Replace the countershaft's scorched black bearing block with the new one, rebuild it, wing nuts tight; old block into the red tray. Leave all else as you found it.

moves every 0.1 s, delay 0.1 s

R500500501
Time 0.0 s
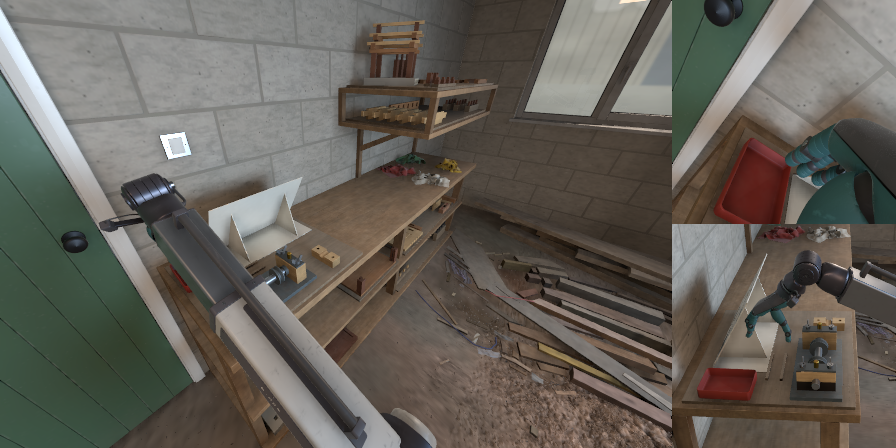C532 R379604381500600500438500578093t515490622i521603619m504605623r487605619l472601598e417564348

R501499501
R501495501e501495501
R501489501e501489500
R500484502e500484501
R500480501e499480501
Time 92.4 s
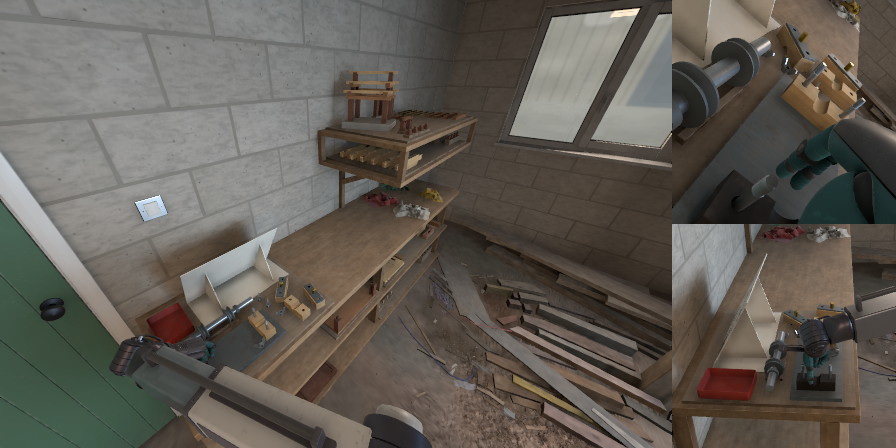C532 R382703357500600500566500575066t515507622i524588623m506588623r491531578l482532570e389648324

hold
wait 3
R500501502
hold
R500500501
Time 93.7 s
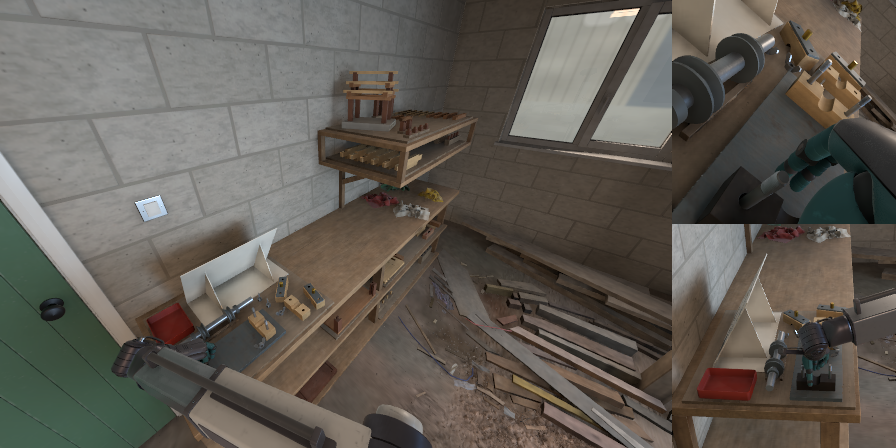C532 R382706357500600500566500575060t515509622i524584623m506585623r491531578l482532570e389651324

Rt500508500i500489500m500489500
R500503501t500506500i500489500m500489500
Rt500493500i500493500m500489500
Rt500501499i499498499m500499499
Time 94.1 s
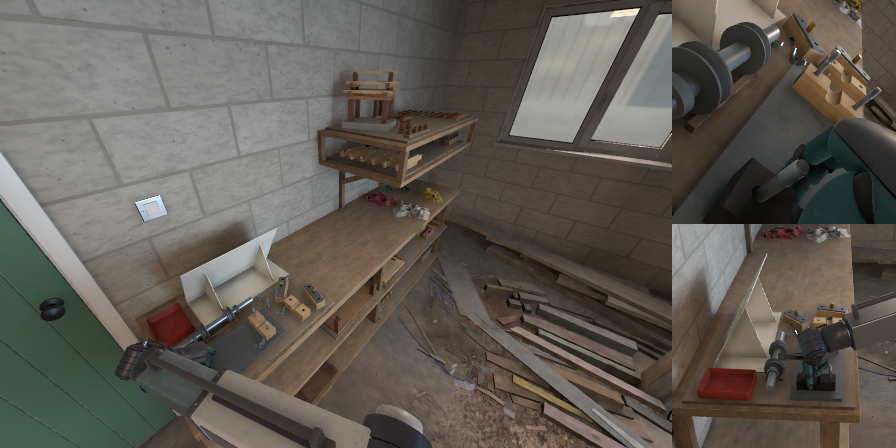C532 R382710357500600500567500575041t515517622i524572623m506573623r491531578l482532570e388654325

Rt501513498i499497499m500497498r500499497l501500498
Rt502522496i499491498m500492496r500499496l501499496
Rt502520496i499489498m500489496r500499496l502499496
Rt502521495i498485498m499486496r500499496l502499496
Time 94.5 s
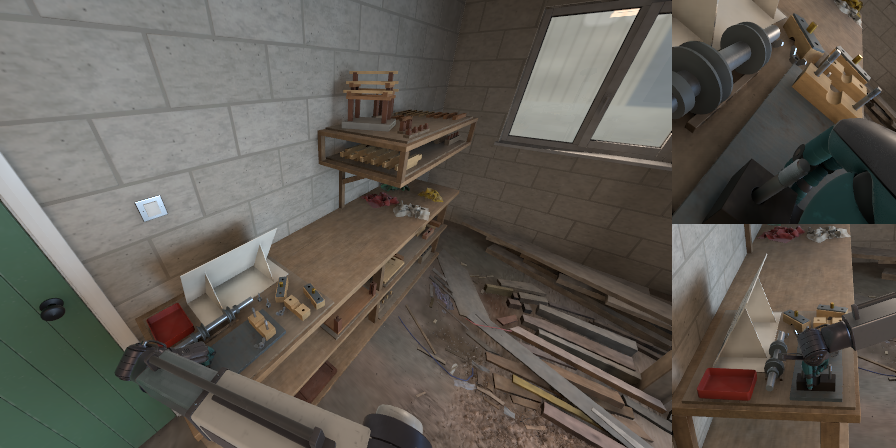C532 R382710357500600500567500575039t515517622i524571623m506571623r492530576l482532568e388654325

Rt502522495i498485497m499486496r500499496l501499496
R501498501r500499496l501499496
R501489501r500499496l501499496
R500478501t502523494i499487497r500499496l501500497
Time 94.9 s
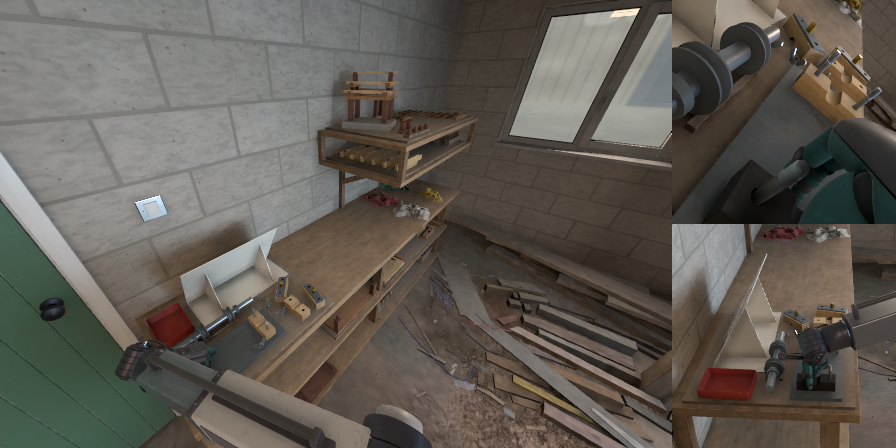C532 R382710357500600500567500575038t515516622i523569623m506570623r492529572l484530563e389654325

R500470501
R500467501r500499496l500500498
R500467501
R500466501r500500496l500501499
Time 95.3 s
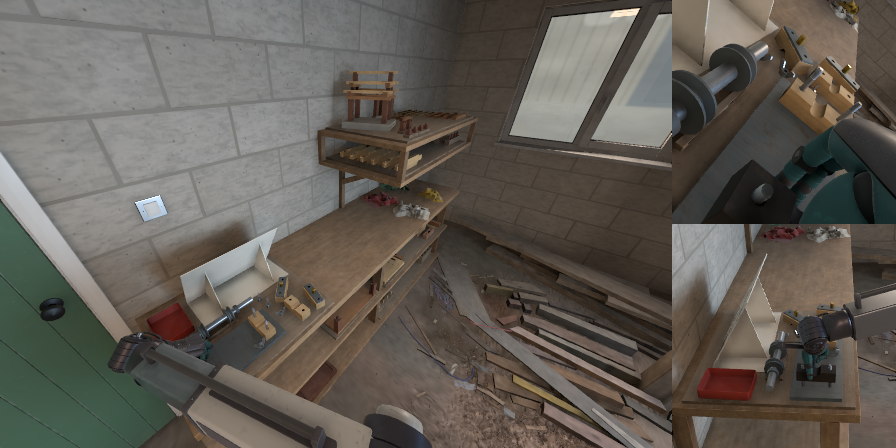C532 R382699357500600500567500575038t515516622i524569623m506570623r492528569l484530559e389645325

R500466501
R500468502
R494473507
R487480515499499499500t502524494m500488496r500500497l500500499
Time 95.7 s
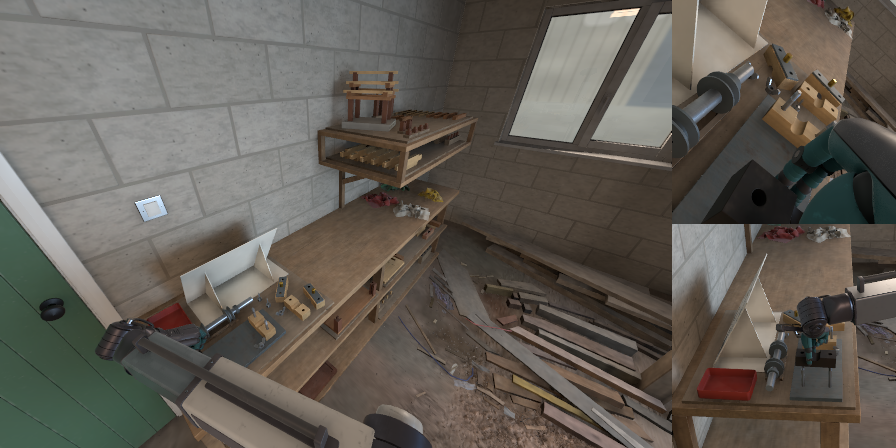C532 R382685357500600500567500575038t515516622i524569623m506569623r492528566l483531557e389633325

R476494526499497499500
R468506535499496499500
R464513540499496499500
R463516540499496499500
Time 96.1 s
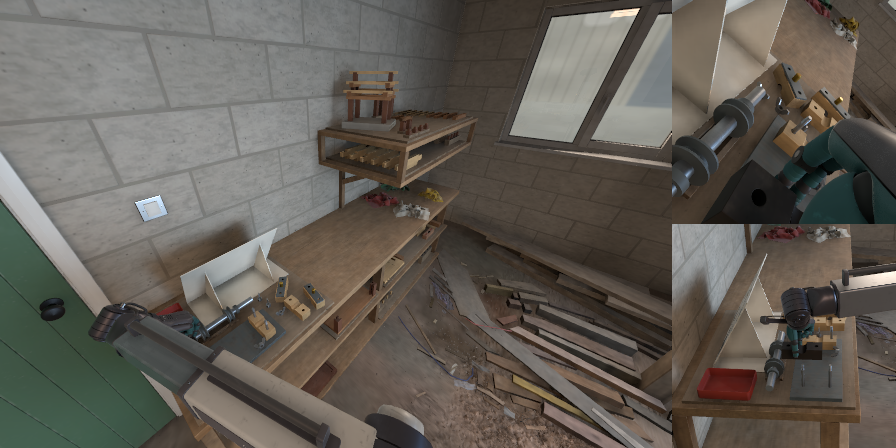C532 R373682367502600499564500577038t515516622i524569623m507569623r492528564l483531556e380630333

R465519538499496500500
R468521535500496500500
R474519528500496500500
R482514519
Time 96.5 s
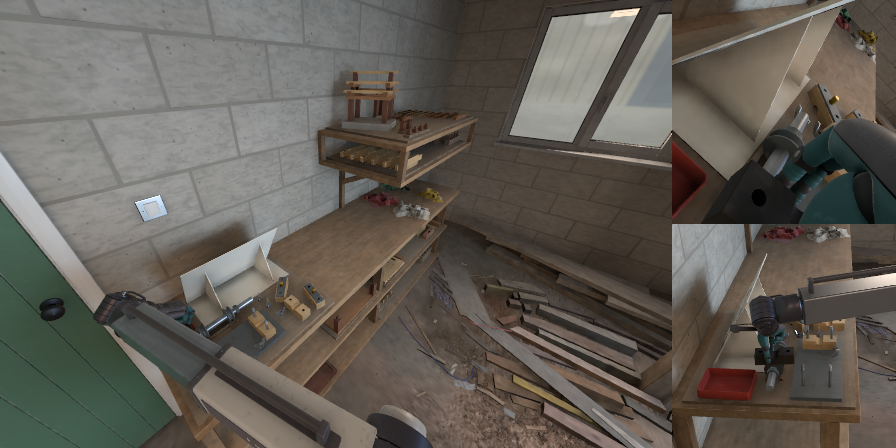C532 R358689382503600498560500580038t515516622i524569623m507569623r492528564l483531556e365637348

R491508511
hold
hold
hold
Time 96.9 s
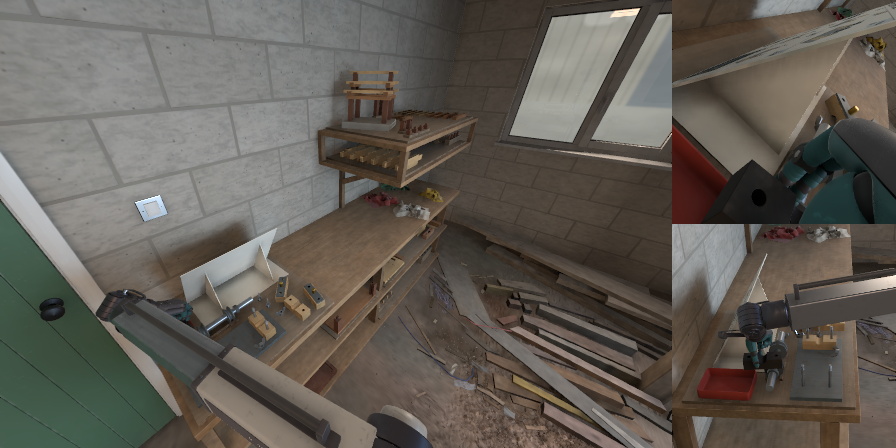C532 R353694387503600498558500581038t515516622i524569623m507569623r492528564l483531556e360640352

hold
hold
B504501500
B515505500
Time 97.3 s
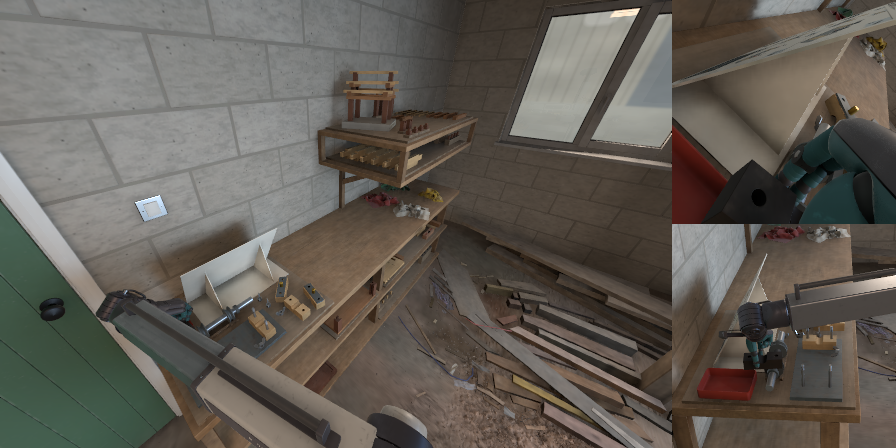C532 R353694387503600498558500581038t515516622i524569623m507569623r492528564l483531556e360640352

B530511500
B543515500
B549517500
B548517499
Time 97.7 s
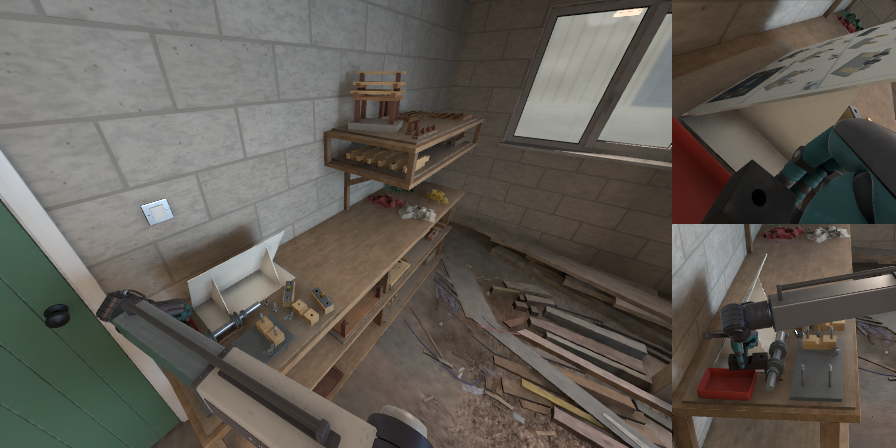C532 R353694387503600498558500581038t515516622i524569623m507569623r492528564l483531556e362641351

B542515499
B530511500
B515505500
hold
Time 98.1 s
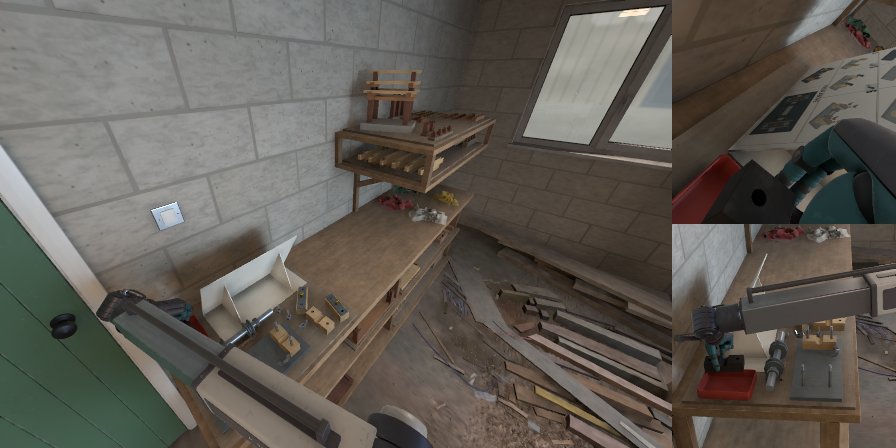C532 R354694387503600498558500581038t515516622i524569623m507569623r492528564l483531556e362640351

hold
hold
hold
hold
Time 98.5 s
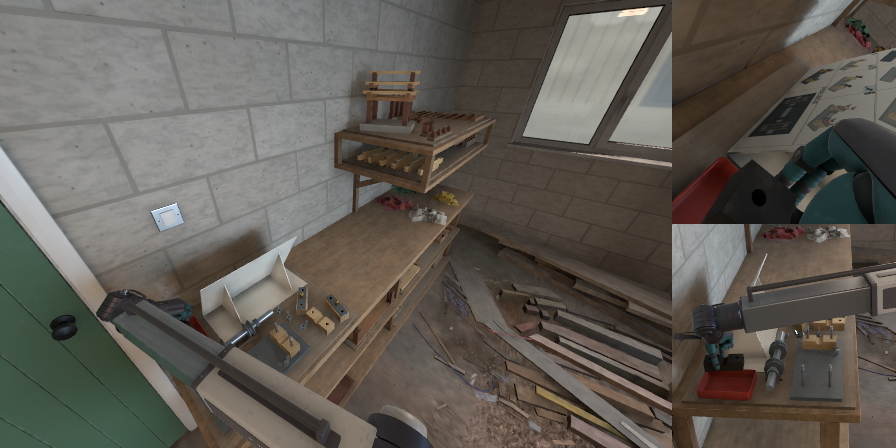C532 R353694387503600498558500581038t515516622i524569623m507569623r492528564l483531556e360640352

hold
hold
R501510500
R502522499
R502530499499499500500
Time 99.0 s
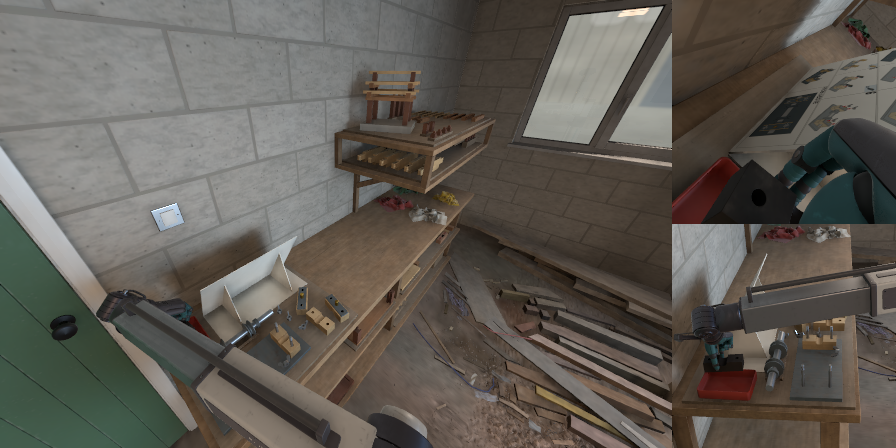C532 R353695387503600498558500581038t515516622i524569623m507569623r492528564l483531556e360642352

R501531499
R501529500t503524494m499489496r500501499l501500501
R501524500
R501513501
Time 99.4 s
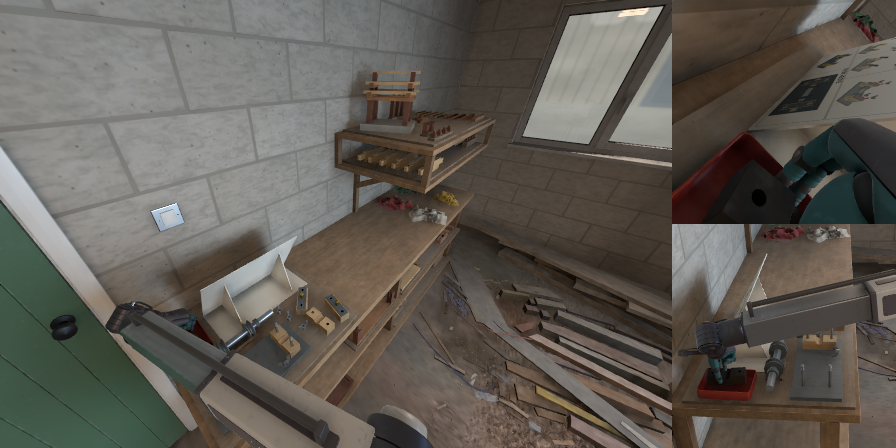C532 R354708386503600497557500582038t515516622i524569623m506570623r492528564l483531556e361653352

R501505501500500501500
hold
R500499500
hold
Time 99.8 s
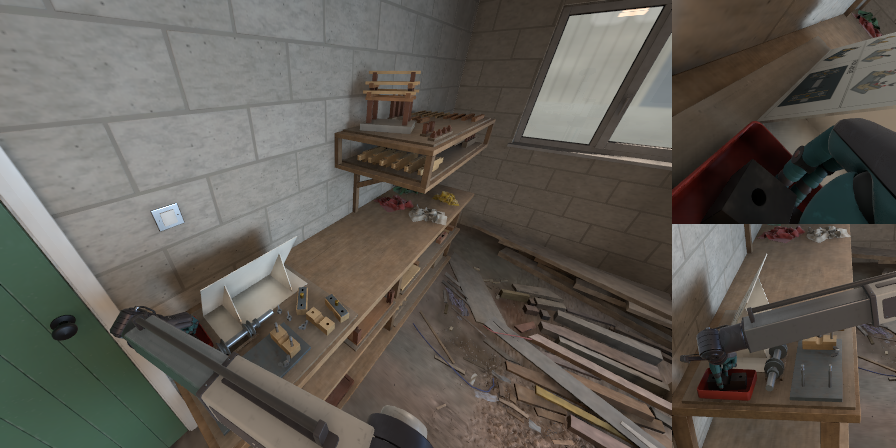C532 R354712386503600497557501582038t515516622i524569623m506569623r492529564l484531556e361656352

hold
R501500501t501512498i499494499m500494499
R501501501t499500500i500501500m500501500r499500500l499500500
Rt500499500r500500501l500500501
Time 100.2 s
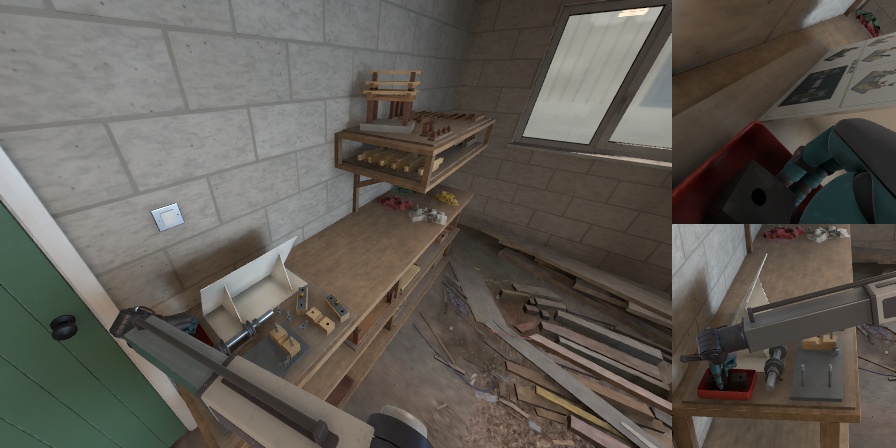C532 R354712386502600497557501582039t515515622i524569623m506570623r492529564l484531556e361656352

Rr501500500l501500500
Rt500499500i500501500m500500499r500500499l501500500
R501498501m500501500r500500499
R501490501t500495500i500505500m500505500r499500500l500500501
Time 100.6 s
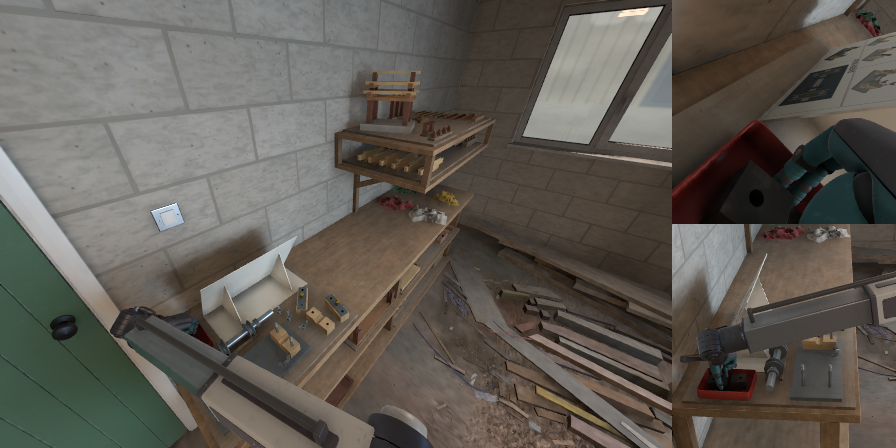C532 R354712386503600497557501582042t515514622i524571623m506571623r493529565l484531556e361656352

R500480501t500493499i500510500m500511500r499501505l499500505
R500471500t500496500r499501506l499500510
R501467500t500501500l499500507
R501470500t500504500m500501500r500501503l500501508
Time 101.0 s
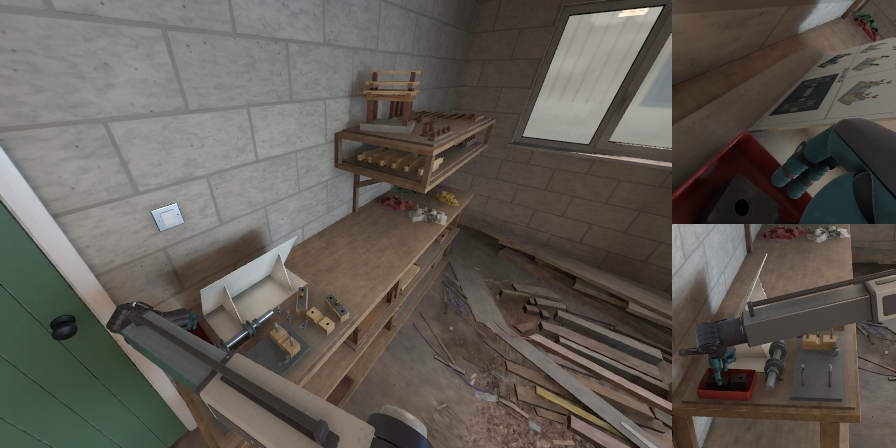C532 R354705386502600497557501582058t515508622i524580623m506581623r492529569l483531561e361650352

R501478501t500504500r500501503l500501506
R500488501t500503500r500501503l500501506
Rr500501503
Rr500501503
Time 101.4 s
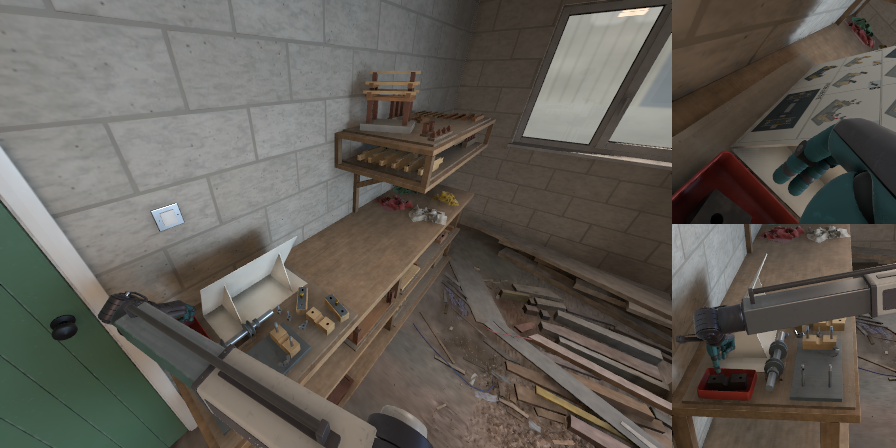C532 R354695386502600497557501582055t515512622i524581623m506582623r492531575l482531568e361642352

hold
hold
B493496500
B479490500
B465483500
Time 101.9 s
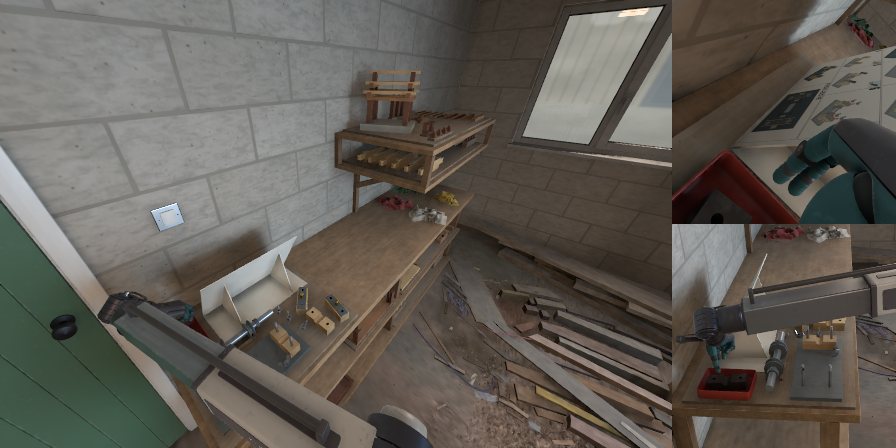C532 R354696386503600497557501582053t515513622i524581623m506582623r492532578l482532570e362641351

B455478501
B450476501
B450476500
B456479500
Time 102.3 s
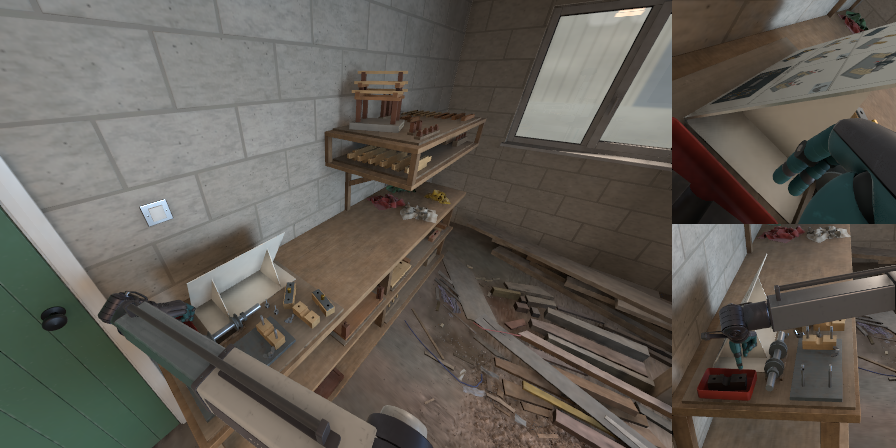C532 R354695386503600497557501582053t515513622i524581623m506582623r492532578l482532570e362641351

B466483501
B480490501
hold
hold
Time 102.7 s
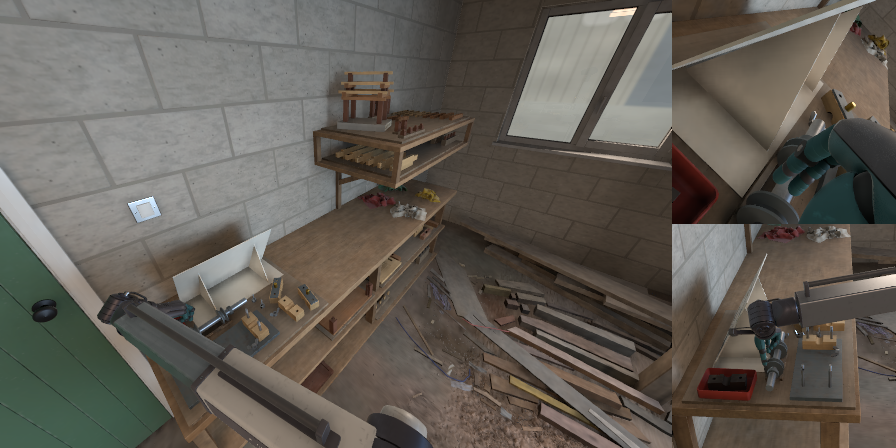C532 R353695387502600497557501582053t515513622i524581623m506582623r492532578l482532570e360642352

R500500501
hold
hold
hold
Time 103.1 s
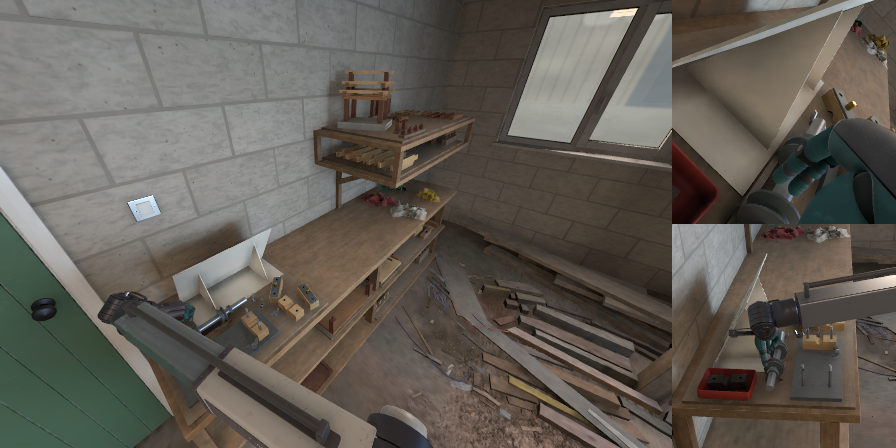C532 R354695386503600497557501582053t515513622i524581623m506582623r492532578l482532570e361641351

hold
R511497505t500498500i500502500m500502500
R524494510500501500500t500495500i500506500m500506500
R538493516t500494500i500507500m500506500
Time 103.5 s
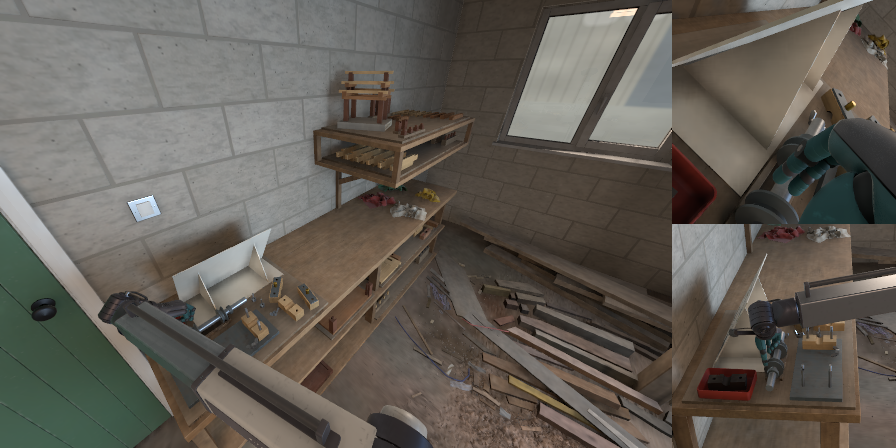C532 R355695387503600497557501582054t515513622i524582623m506582623r492532578l482532570e363641352

R546494520500502500500
R551494522501502500500m500502500
R552494522501502500500
R552495522501502500500
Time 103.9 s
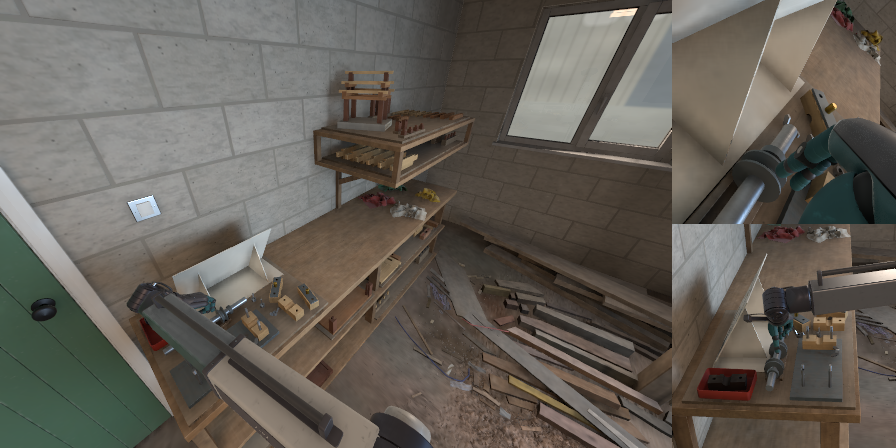C532 R373692394502600498559501581066t515507622i524589623m506588623r492532578l482532570e379639358

R552495522500502500500
R553494523500502500500
R552494522501502500500
R552496522501502500500
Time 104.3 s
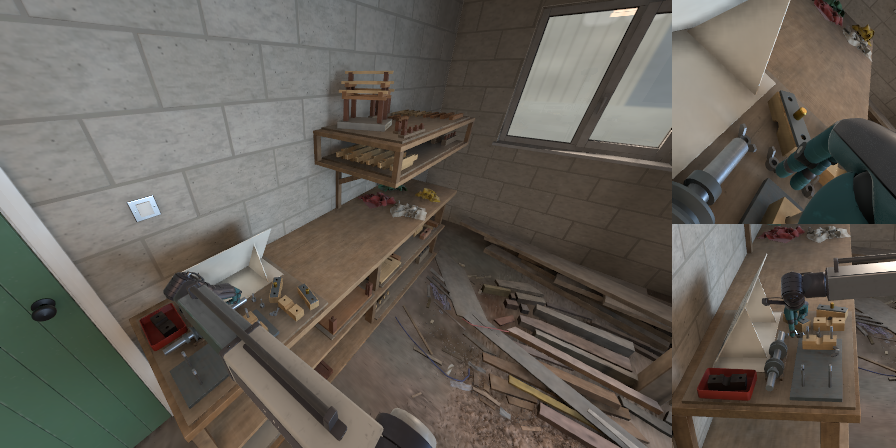C532 R394690403501600498561501579066t515507622i524589623m506588623r492532578l482532570e399637365

R551498522
R551504522500502500500
R550511522501503500500
R548519521
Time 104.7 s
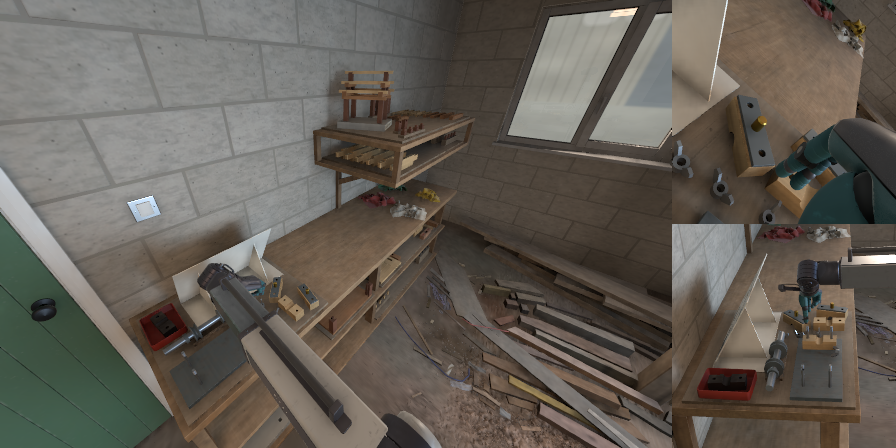C532 R416689412500600498563501577066t515507622i524589623m506588623r492532578l482532570e418636371

R546524520501502500500
R545526519
R541525517501502500500
R532523513
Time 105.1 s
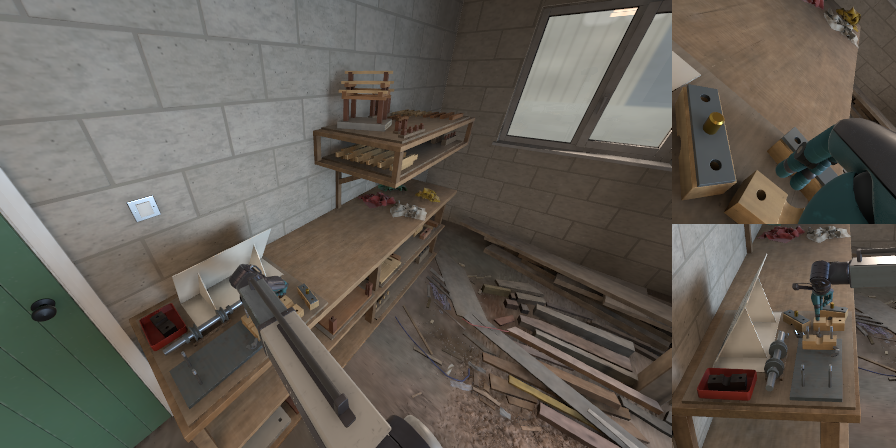C532 R435698420500600499565501576066t515507622i524589623m506588623r492532578l482532570e434644377

R520519509
R509512505
hold
hold
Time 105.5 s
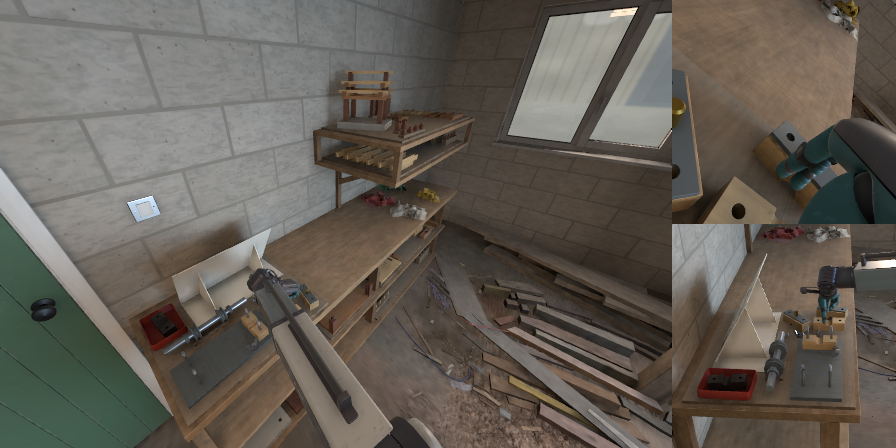C532 R445706424500600500566500575066t515507622i524589623m506588623r492532578l482532570e442651381

hold
R500500500
hold
R500500500
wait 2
R500508500t500504500i499499500m500497500
R499516499t500508500i499495500m500493500
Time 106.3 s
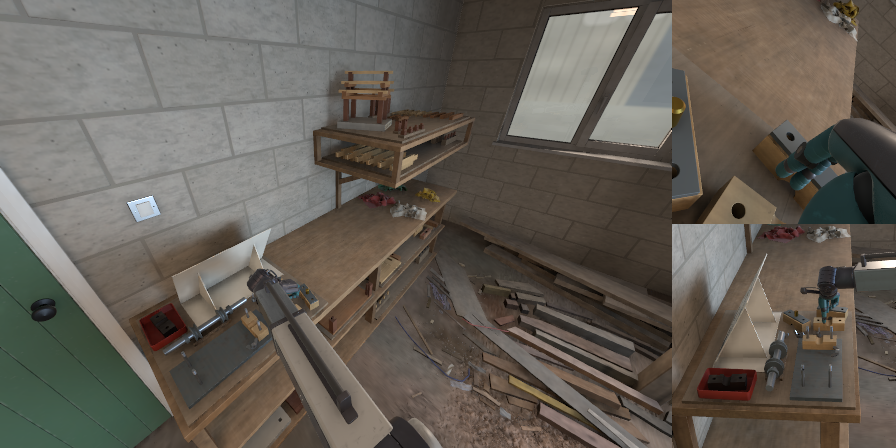C532 R444706424500600500566500575066t515507622i524589623m506588623r492532578l482532570e442651380

R499519499t500511500i500492500m500490500
R499517499t500509500i500490500m500489500
R500510500t500506500i500490500m500489500
Rt500492500i500489500m500489500
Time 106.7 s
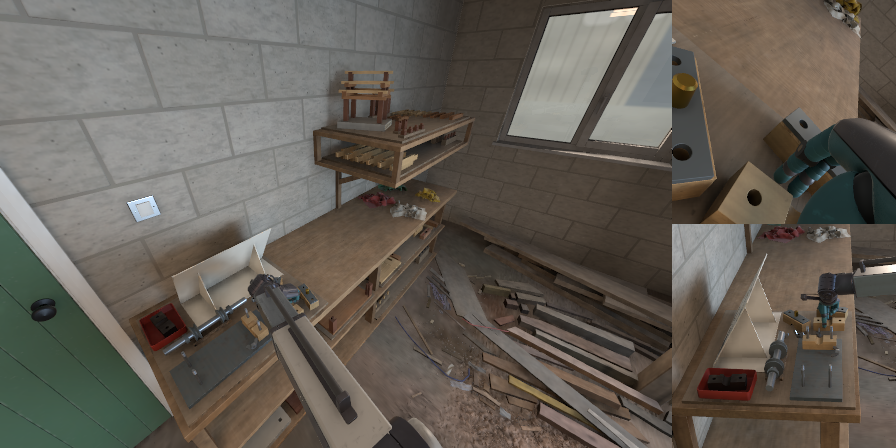C532 R444713423500600500566500575048t515516622i524581623m506578623r492532578l482532570e442656380

Ri500489500m500498500
Rt500505499i500499500m500498499r500499499l501500499
Rt501520497i499495499m500492497r500499496l501500497
Rt502527494i499492498m500487496l502499496
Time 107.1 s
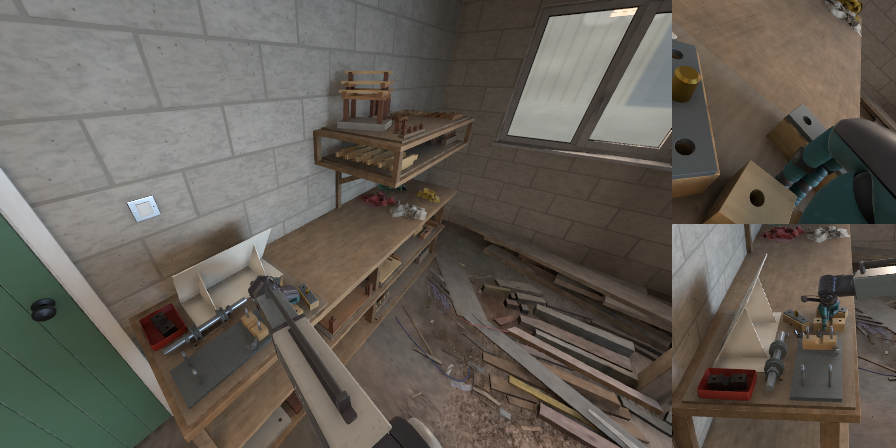C532 R444714423500600500566500575044t515512622i524570623m506572623r492532577l482532570e442657380

Rt501522495i499489498r500499496l502499496
Rt501523494i499487497m499485495r500499496l502500496
Rr500499496l501500496
R500499501r500499496l501499496
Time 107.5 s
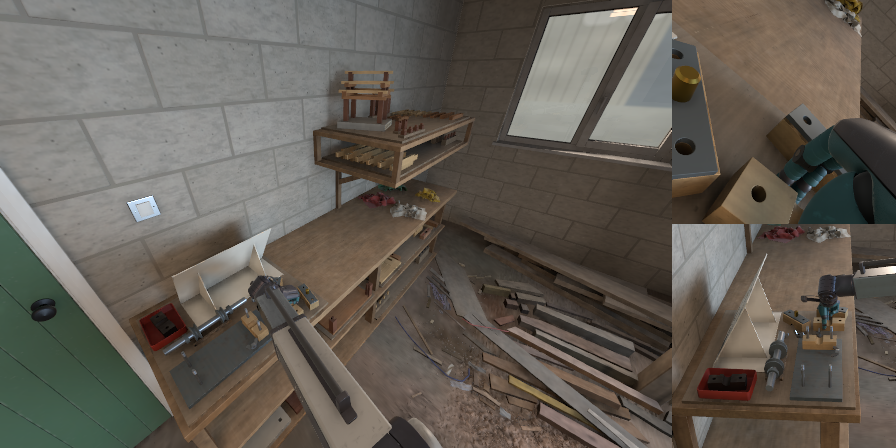C532 R444714423500600500566500575038t516517622i524571623m507571623r492530573l483531565e442657380

R500490500m499486496r500499496l501499496
R498479498i499489498r500499496
R492472492m500487496r500499496l500500498
R485471486499500499500r499499496l500501498
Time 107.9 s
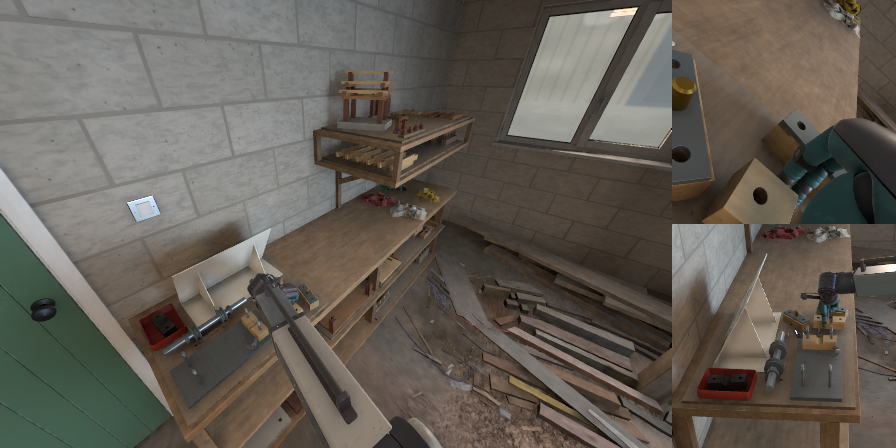C532 R444710423500600500566500575038t515516622i524570623m506570623r492529569l484530560e442654379

R476470478
R469470472r500500497l500501499
R467471469
R467471468
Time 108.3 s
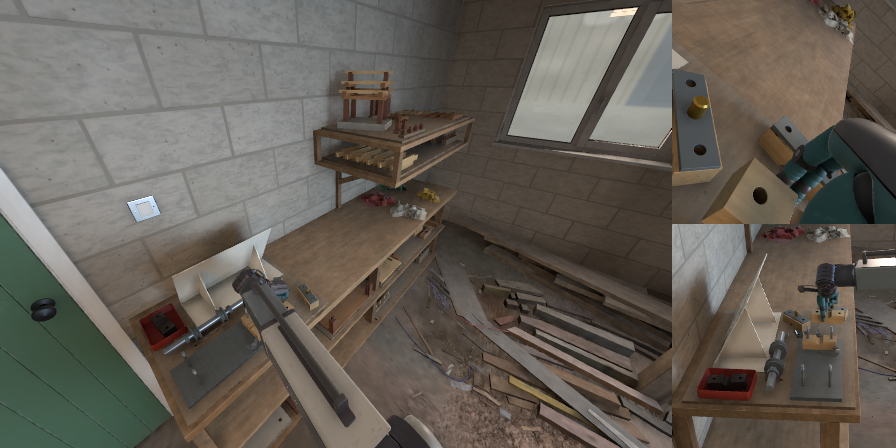C532 R435697414501600500566500575038t515516622i524570623m507570623r492528565l483531557e434643372

R466474467499500500500
R464480466
R462488464499500499500
R461495463
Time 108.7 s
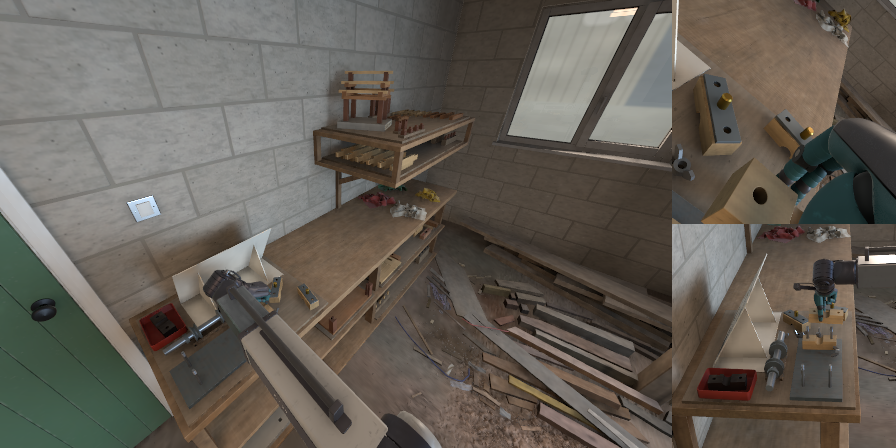C532 R421687400501600500566500575038t515516622i524570623m507570623r492528565l483531557e422634360

R460499462
R460500463498500500500
R460501463
R461500464
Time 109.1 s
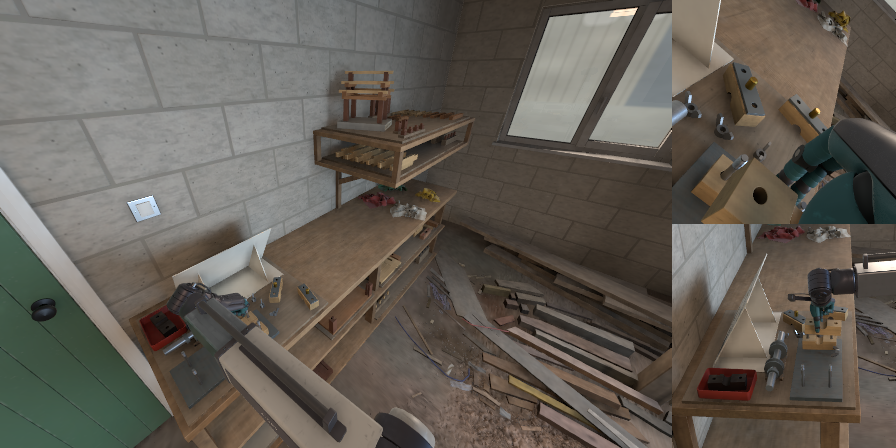C532 R404685384502600499566499575038t515516622i524570623m507570623r492528565l483531557e408633347

R461500463
R460500463499500500500
R462500464
R465500466
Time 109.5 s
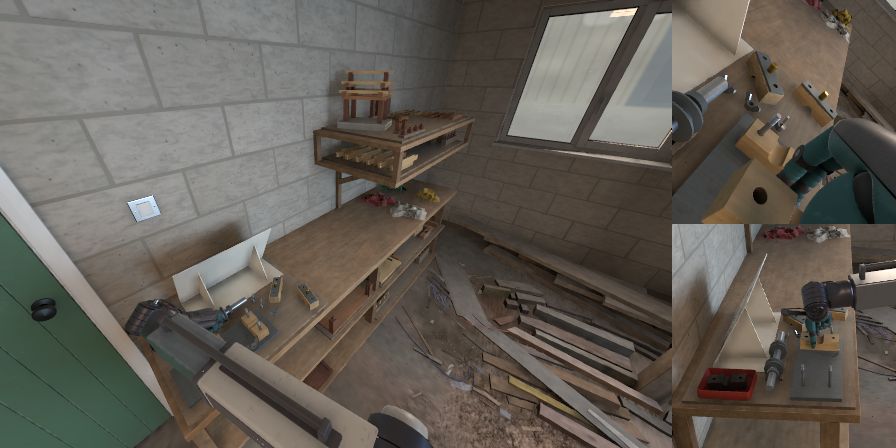C532 R388686369503600499566499575038t515516622i524570623m507570623r492528565l483531557e393633335

R472502474498500500500
R481504483
R491503492499500500500
hold
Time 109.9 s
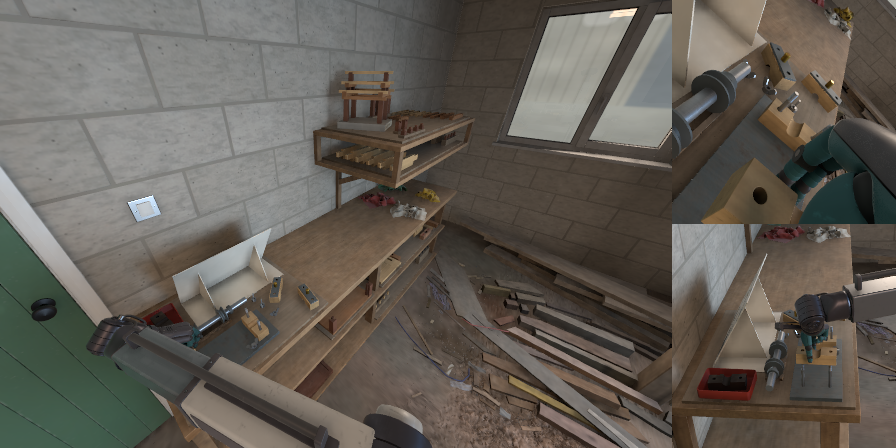C532 R376687357503600497567500575038t515516622i524570623m507570623r492528565l483531557e382634326

R500500501t502524494m499486495r499501498l501500500
hold
hold
hold
